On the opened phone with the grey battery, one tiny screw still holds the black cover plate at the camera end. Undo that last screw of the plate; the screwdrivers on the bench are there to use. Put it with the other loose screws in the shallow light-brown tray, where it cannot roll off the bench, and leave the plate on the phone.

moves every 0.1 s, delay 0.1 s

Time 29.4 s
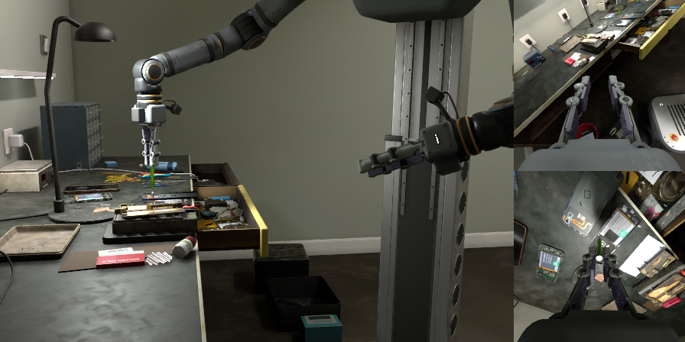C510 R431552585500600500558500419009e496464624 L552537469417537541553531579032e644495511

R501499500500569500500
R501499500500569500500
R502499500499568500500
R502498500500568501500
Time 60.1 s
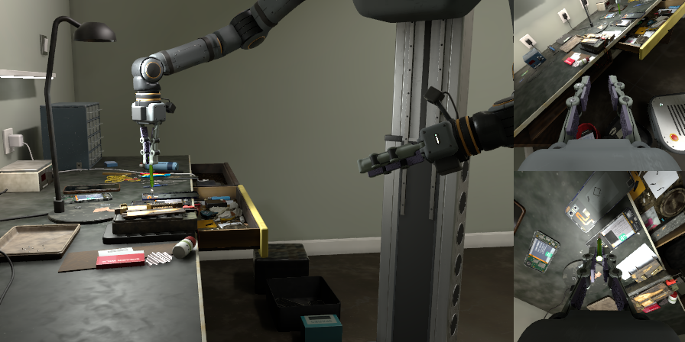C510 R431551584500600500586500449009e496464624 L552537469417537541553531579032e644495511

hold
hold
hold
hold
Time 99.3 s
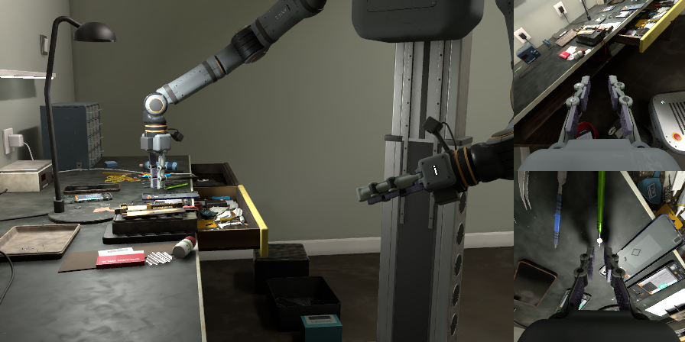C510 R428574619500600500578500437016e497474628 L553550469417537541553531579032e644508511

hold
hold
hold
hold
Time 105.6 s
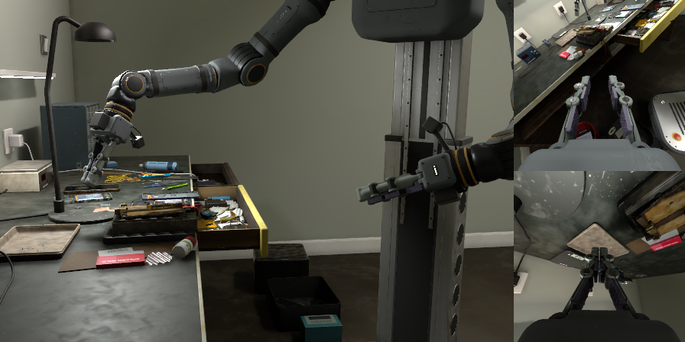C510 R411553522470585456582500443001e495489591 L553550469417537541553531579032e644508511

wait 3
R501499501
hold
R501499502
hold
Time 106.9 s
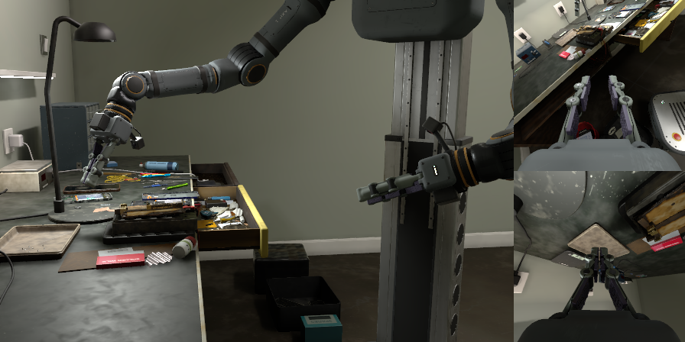C510 R411553522470585456582500443001e495489591 L553550469417537541553531579032e644508511

L501506500e499508500
Re499510503 L501508501e500511500
R501497500e498510503 L501510501e500512500
Re498511504 L501512501e499513500
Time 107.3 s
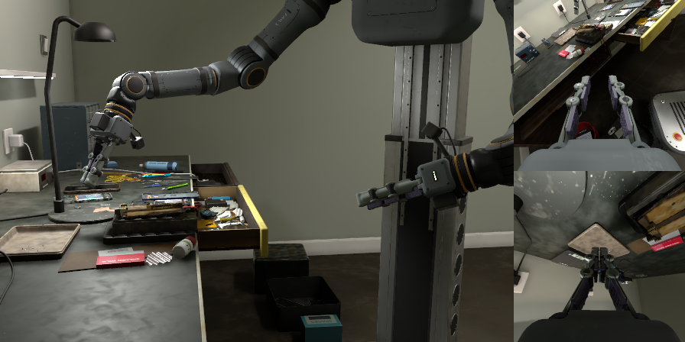C510 R411553522470585456582500443001e495491592 L553552469417537541553531579032e644510511

Re498512504 L501514500e499515499
Re497513505 L501516500e499517499
Re497515505 L501518500e499519499
Re496516505 L501519500e500521499
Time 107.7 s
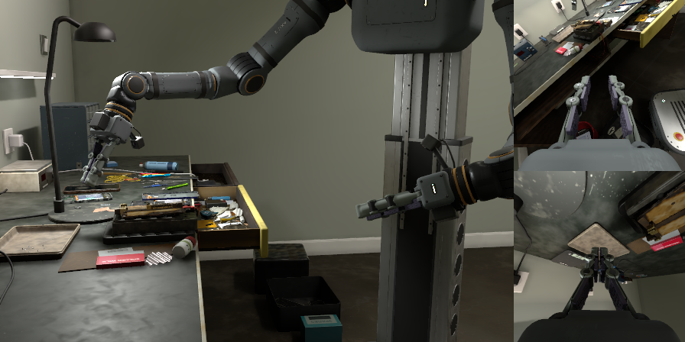C510 R411553522470585456582500443001e495495594 L553558469417537541553531579032e644515511

Re496517505 L501521500e500522499
Re495518505 L502522500e500523499
Re495518505 L502524500e500524500
Re495518505 L501524500e499525500
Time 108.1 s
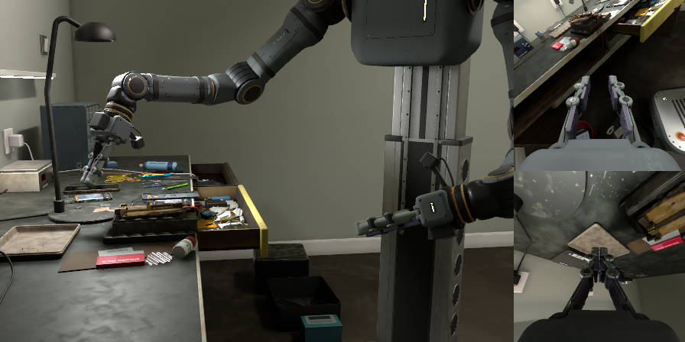C510 R411553522470585457582500443001e493501596 L553566469417537541553531579032e644523511

Re494518505 L501525500e499525500
Re494518504 L501526501e498526500
Re494518503 L501527501e499526500
Re494518503 L501527500e498526500
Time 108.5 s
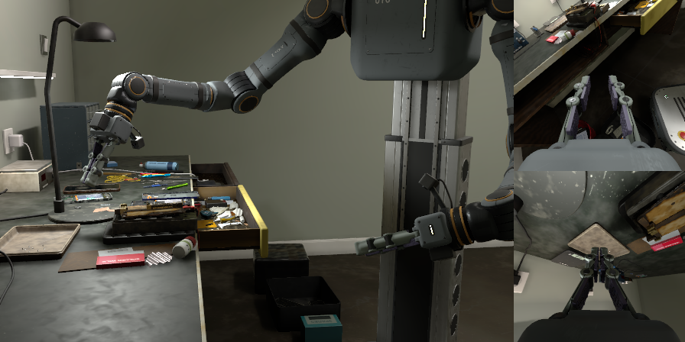C510 R411553522470585456582500443001e491508599 L553575469417537541553531579032e644532511

Re494518502 L501527500e498526499
Re494518502 L501527500e498526499
Re494518501 L501528500e499526499
Re494518501 L501527500e499526499
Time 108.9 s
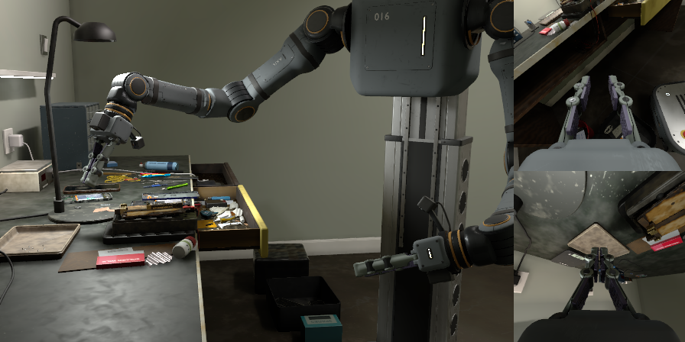C510 R411553522470585456582500443001e489514600 L553585469417537541553531579032e644541511

Re494518500 L501526500e499526500
Re494518500 L501525500e500526500
Re494518499 L501525500e500526500
Re494518498 L501524500e500526500
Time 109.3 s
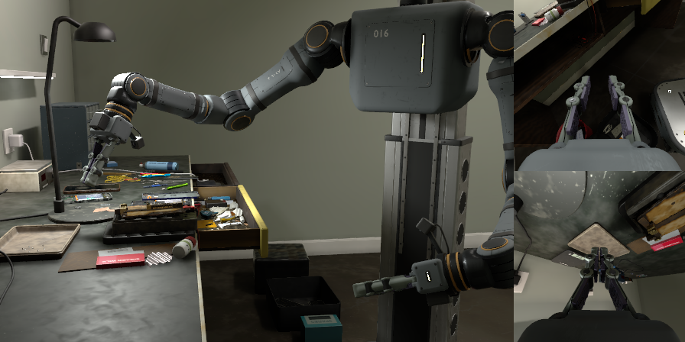C510 R411553522470585456582500443001e487520601 L552595469417537541553531579032e644550511

Re494518498 L501523500e500526500
Re494518497 L501521500e501526500
Re494518496 L502520501e502526500
Re495517496 L502518501e501523500
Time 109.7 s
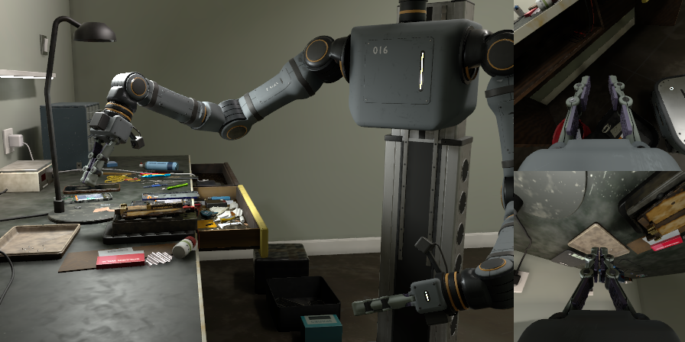C510 R411553522470585456582500443001e485526601 L552603469417537541553531579032e644559511

Re496514496 L501517500e500520500
Re497512496 L500515500e499516499
Re497511496 L501514500e499514499
R502500500e498509496 L501511500e499512500
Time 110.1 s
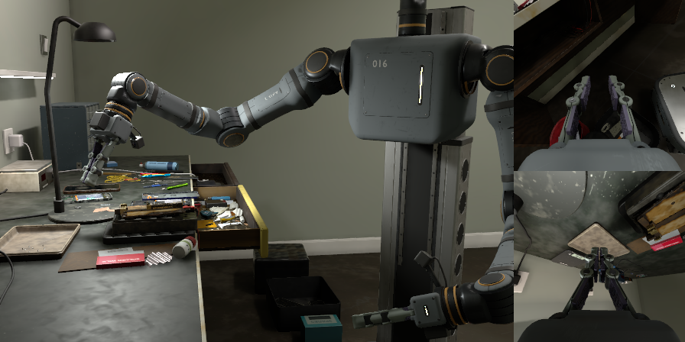C510 R411552522470585456582500443001e483531600 L553609469417537541553531579032e644567511

Re498508497 L501509500e499510500
L501507500e499507500
L501505501e499505500
L501503501e499503500
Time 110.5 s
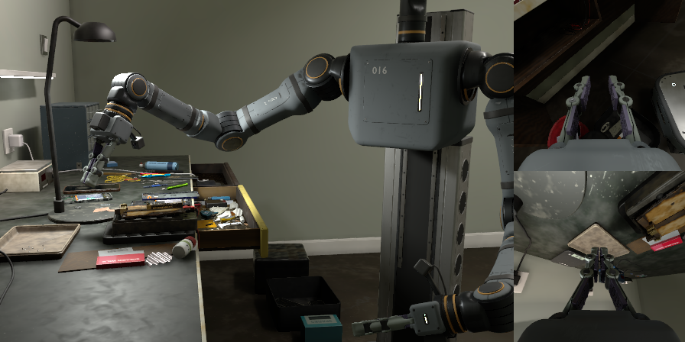C510 R411553522470585456582500443001e482534600 L553613469417537541553531579032e644571511

hold
L501500500
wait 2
R497503493499500501500
R491506485498500502500
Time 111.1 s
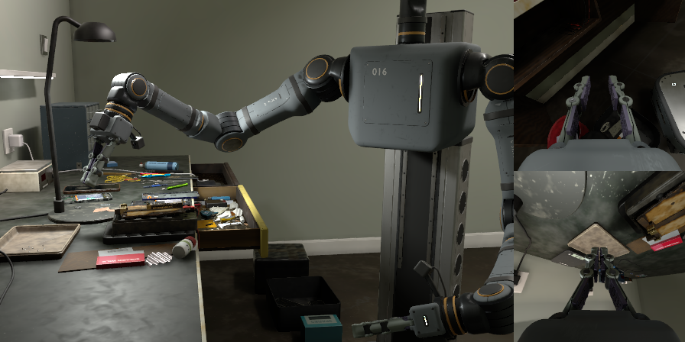C510 R411553522470585456582500443001e482535600 L553613469417537541553531579032e644571511

R485512475496500503500
R482515470495500503500
R479521465495500504500
R477526464496501504500
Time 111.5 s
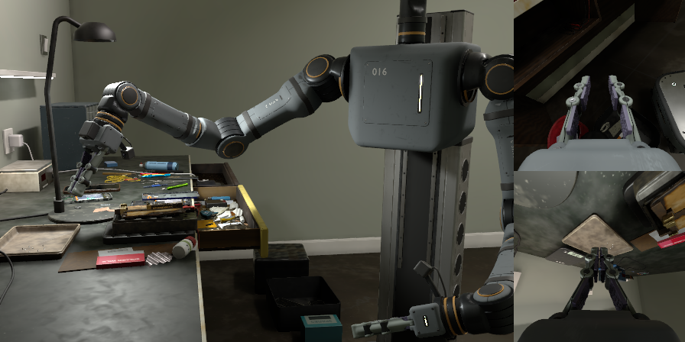C510 R405557513468582452583500444001e483538591 L553613469417537541553531579032e644571511

R477529465497501503500
R480530469498501502500
R484527475
R488523480499500502500
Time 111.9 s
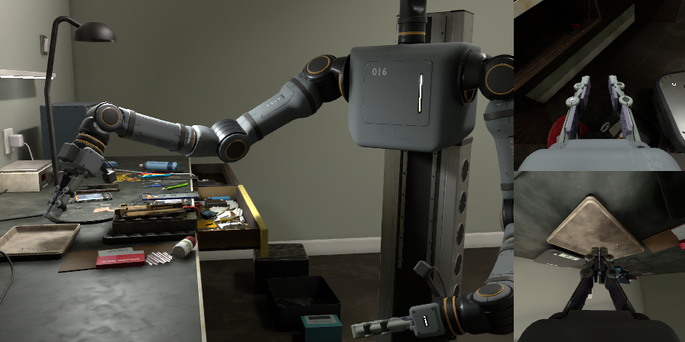C510 R397568501466580450582499443001e484538575 L553613469417537541553531579032e644571511

R491517486
R494512491500500501507
R497506496
hold
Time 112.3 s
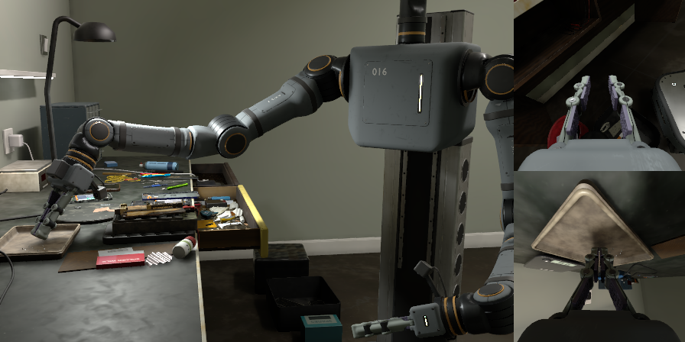C510 R394575496466579449583500444001e484534567 L553613469417537541553531579032e644571511

hold
hold
hold
hold
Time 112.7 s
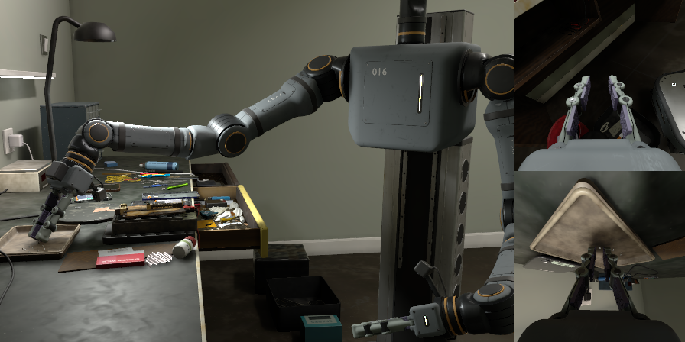C510 R394575496465579450582500443013e484533566 L553613469417537541553531579032e644571511

hold
R503489503
R506478506500500500523
R511466513501501500500
R518461520502502498540
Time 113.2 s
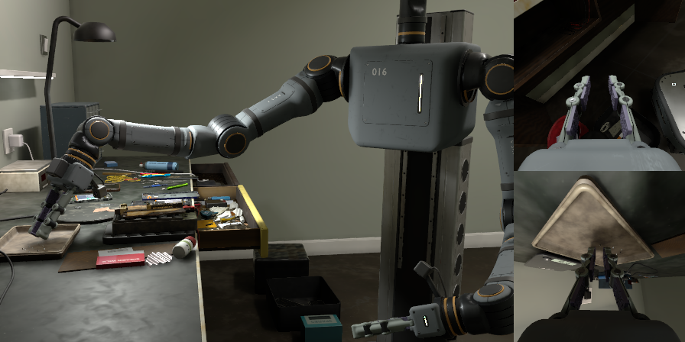C510 R394572497465579450582500443013e484534567 L553613469417537541553531579032e644571511

R526461531505503497540
R533464538506504495540
R537469542507504494540
R536473541507504493540
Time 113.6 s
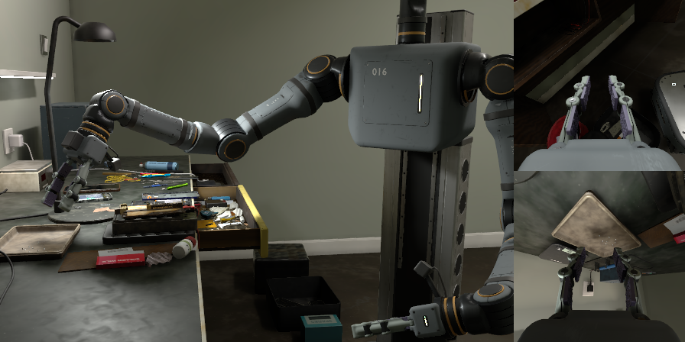C510 R402559506465582454580501440057e484538578 L553613469417537541553531579032e644571511

R530479535507503494535
R524483527506503495500
R515490516
hold
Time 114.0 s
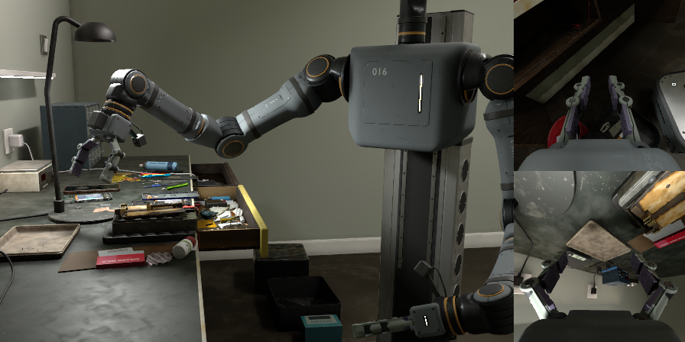C510 R413551518468587463577501437106e483537591 L553613469417537541553531579032e644571511

hold
hold
hold
hold
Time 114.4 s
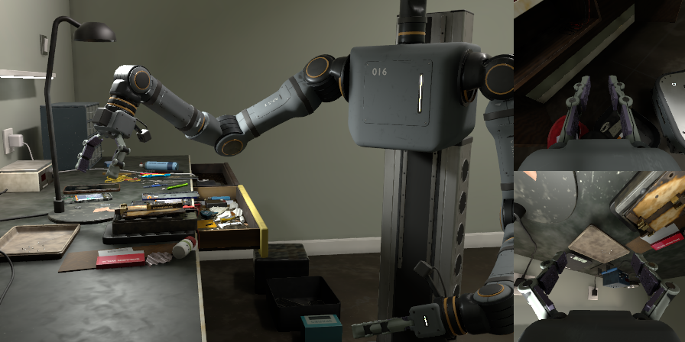C510 R414550520470588464577500436106e482536593 L553613469417537541553531579032e644571511

hold
hold
hold
hold
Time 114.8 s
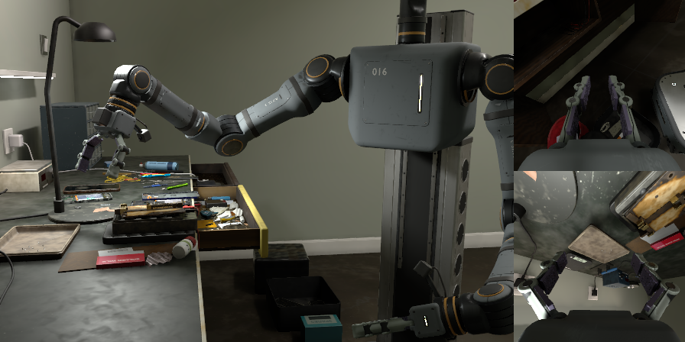C510 R414550520470588464577500436106e482536593 L553613469417537541553531579032e644571511

hold
hold
hold
hold
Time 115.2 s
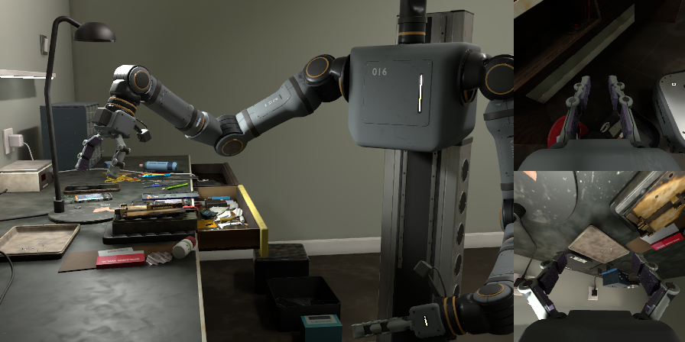C510 R414550520470588464577500436106e482536593 L553613469417537541553531579032e644571511

done
